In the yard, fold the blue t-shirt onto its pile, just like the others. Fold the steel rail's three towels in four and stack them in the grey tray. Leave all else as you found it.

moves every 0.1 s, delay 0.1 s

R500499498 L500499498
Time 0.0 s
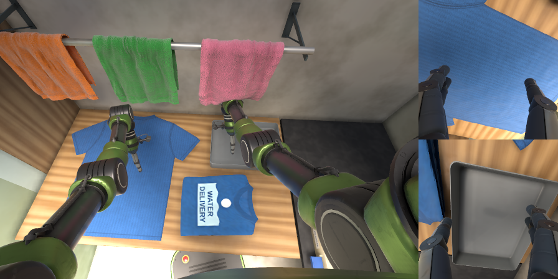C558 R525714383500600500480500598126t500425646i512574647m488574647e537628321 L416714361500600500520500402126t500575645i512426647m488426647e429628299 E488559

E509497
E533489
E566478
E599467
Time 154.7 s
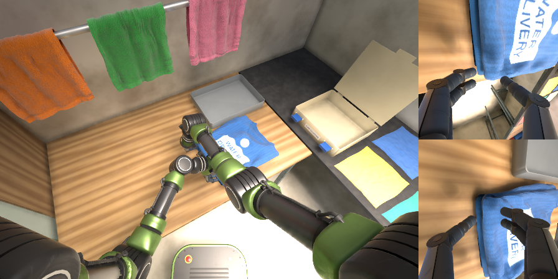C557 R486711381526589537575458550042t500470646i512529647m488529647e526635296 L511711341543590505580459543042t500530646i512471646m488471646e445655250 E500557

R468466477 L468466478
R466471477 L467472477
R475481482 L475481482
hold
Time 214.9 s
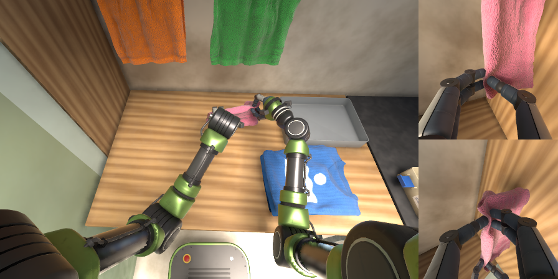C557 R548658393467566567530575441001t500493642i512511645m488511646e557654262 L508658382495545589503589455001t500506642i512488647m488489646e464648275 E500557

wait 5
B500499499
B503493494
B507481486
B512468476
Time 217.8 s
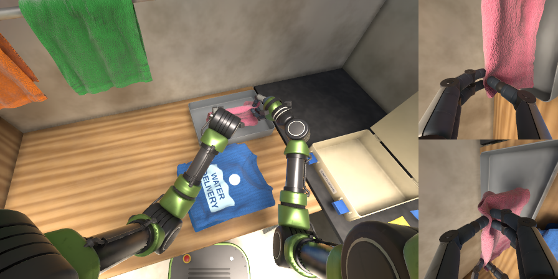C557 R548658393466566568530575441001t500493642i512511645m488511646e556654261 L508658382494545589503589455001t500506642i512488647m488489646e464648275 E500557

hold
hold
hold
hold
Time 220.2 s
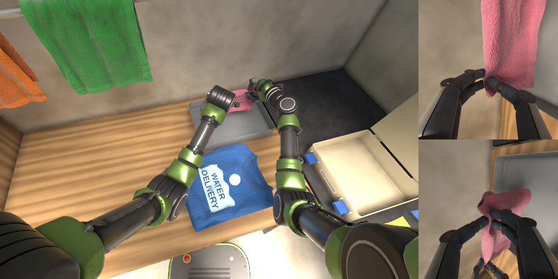C557 R546661420466566567530575441001t500493642i512511645m488511646e559645286 L507661410494545589503589455001t500506642i512488647m488489646e469638293 E500557

R493507526 L492507526
R492508525 L491509525
R492509525 L491510525
R492510524 L491511524
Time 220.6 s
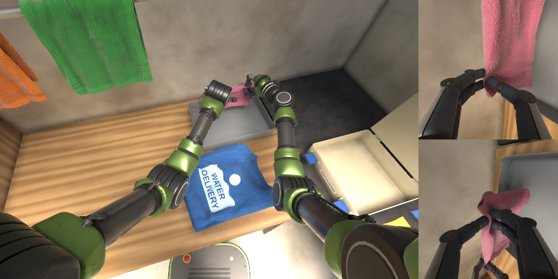C557 R544663429466566567530575441001t500493642i512511645m488511646e559640295 L505663418494545589503589455001t500506642i512488647m488489646e470634299 E500557

R493512523 L492512523
R493514522 L492514522
R494517518 L493518518
R495520513 L495521513
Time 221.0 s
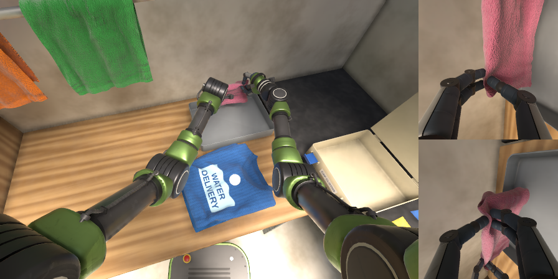C557 R542668437466566567530575441001t500493642i512511645m488511646e559634303 L503668426494545589503589455001t500506642i512488647m488489646e470629305 E500557

R497523506499500499500 L497523506498500500500
R499524498498500499500 L499524498495500500500
R502522490497500498500 L501522490493500500500
R504520483496500498500t500514493 L503520483491500499500
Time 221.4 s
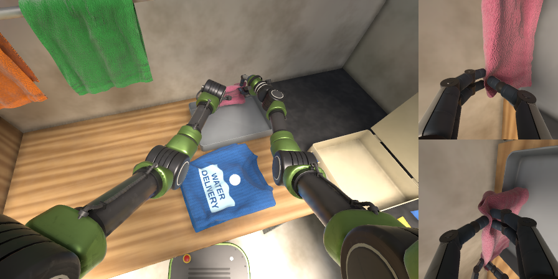C557 R541675441466566567530575441001t500493642i512511645m488511646e559629309 L502675430494547588503588453001t500506642i512488647m488489646e471625309 E500557

R505518479495500498500 L505519480490500499500
R505518478495500497500 L505518479490500499500
R505519478495500497500 L505519479490500499500
R505519479495500497500 L505519479490500499500
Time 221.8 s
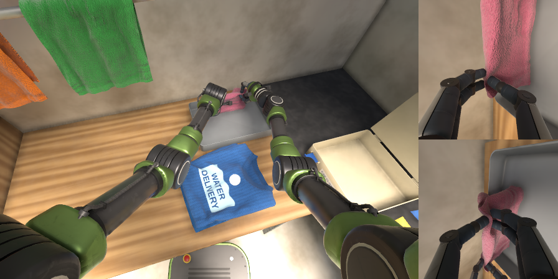C557 R543682435468570563532571437001t500493641i512511645m488512646e559633305 L503682425494556583504583444001t500507642i512488646m488489646e471625309 E500557

R505519479494500498500 L505519479489500499500
R505518479494500498500 L504519479489501499500
R505519478494500497500 L504519479489501500500
R505519479495500497500 L504519479490500500500
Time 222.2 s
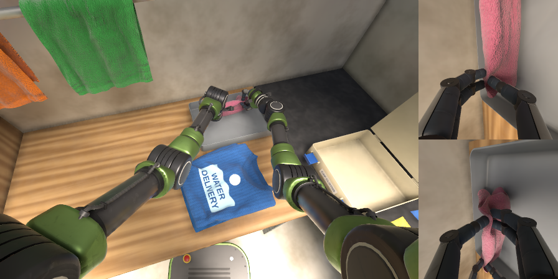C557 R544689429470575559534566433001t500493641i512511645m488512646e559636300 L505689418495565576504576435001t500507642i512489646m488489646e472624309 E500557

R505519478495500497500 L505519479490500499500
R505519479495500497500 L505518479490500499500
R505519479494500497500 L504518479489500499500
R505518480494500497500 L504517479489500499500
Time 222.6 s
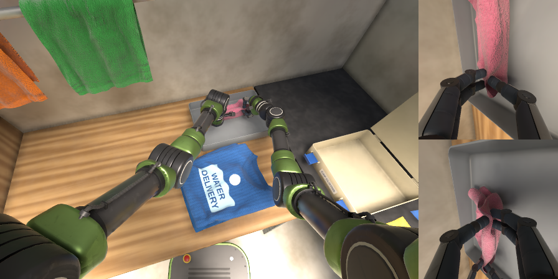C557 R546696422472579554536561429001t500494641i512511645m488512646e559640296 L507696412495573568505568427001t500507642i512489646m488489646e473624309 E500557

R504515482 L504515482490500499500
R503512485496500498500 L503512484492500499500
R502506490i500485493
L500503494
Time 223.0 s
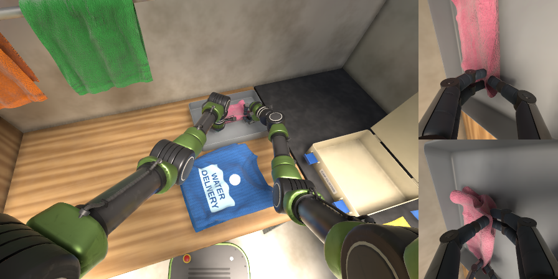C557 R548701417475583550537556426001t500494641i512511646m488512646e559642292 L508701406496580560505560420001t500507643i512489646m488489646e474621311 E500557

R500500497 L499500497
hold
hold
hold
hold
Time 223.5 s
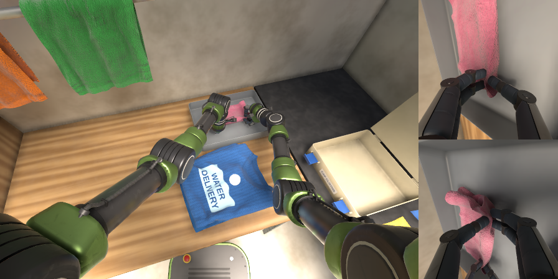C557 R548702415475584549538555425001t500494641i512511646m488512646e559642292 L508702405496581558506558419001t500507643i512489646m488489646e474621311 E500557

L498499498
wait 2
R500499497 L498499496
R500500495 L499500494
R501501493 L500500493
R501501493 L500501492m500516493
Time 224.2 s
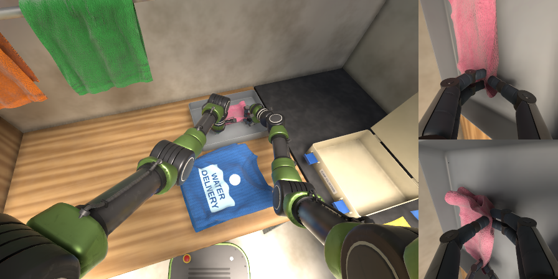C557 R548703415475584549538555425001t500494641i512511646m488512646e559642291 L508703404496581558506558419001t500507643i512489646m488489646e474622311 E500557

R501501494t500506497i500492496m500490495 L500501493t500491495i500509495m500509495
R501500495t500492502i500504500m500503499 L500501494t500506501i500497499m500497499
Rt500483504i500512501m500511500 Lt500516503i500488501m500488501
R500499497t500482504i500513501m500513501 L499498497t500518503i500487501m500487501
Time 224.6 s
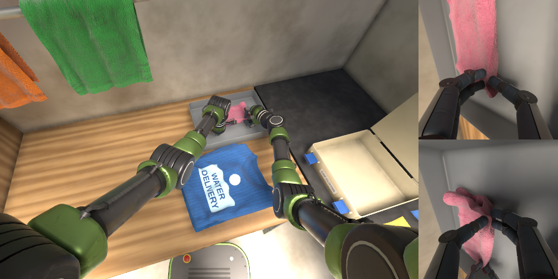C557 R549703413475584549538555425006t500490642i512513645m488513646e559643290 L509703402496581558506558419006t500511643i512487645m488487645e474624309 E500557

Rt500486503 Lt500514502i500489501m500489501
Rt500494501i500504500m500505500 Lt500506500i500495500m500495500
R500498498t500499500i500501500m500501500 L500498497t500501500i500499500
Lt500499500
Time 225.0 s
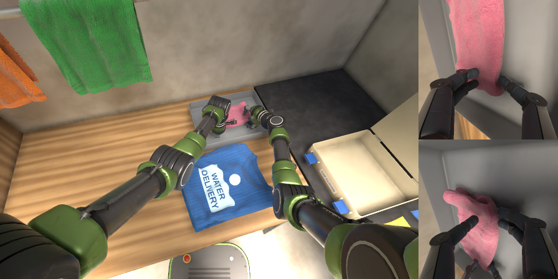C557 R549703413475584549538555425033t500474646i512524646m488524647e559644289 L509703402496581558505558419033t500526645i512476647m488476647e474624308 E500557

R500498498
R499498498
R499497498 L499498498
R499497497 L499498497
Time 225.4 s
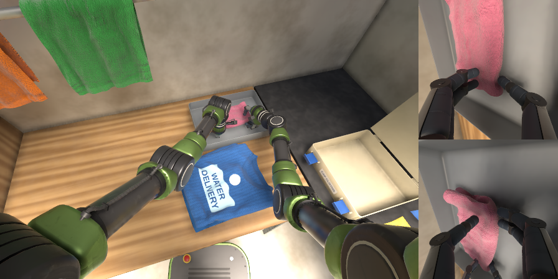C557 R549703413475584549538555425032t500474646i512524646m488524647e559644289 L509703402496581558505558419032t500525646i512476647m488476646e474625308 E500557

R500494495 L500495495
R501492493 L501492492
R502487491 L501487490
R502483489t500496500i500505500m500504500 L501482489t500504500i500496500m500496500
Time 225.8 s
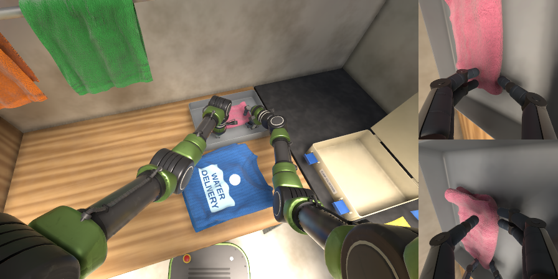C557 R549702411475584549538555425032t500475646i512524646m488524647e559645287 L509701400496581558505558419032t500525646i512476647m488476646e473626306 E500557

R502477489t500491500i500509500m500509500 L501477489t500509500i500491500m500491500
R502472489t500492500 L502472490
R502466490 L502467490
R502463490 L502463490
